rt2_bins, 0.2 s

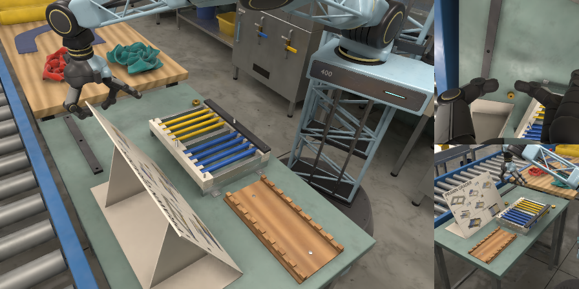R 682 -543 879, -5 0 -100, -99 13 5, 29, tips 0 -27 158, 30 125 157, 0 25 160, -30 125 157. Base. Camera 1130 180 1415, -65 -42 -63, -58 81 5

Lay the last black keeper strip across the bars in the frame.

0 148 105 119 128 128 99 207 128 128 128 128 128 128 128 128 128 128 128 128 128 128 128
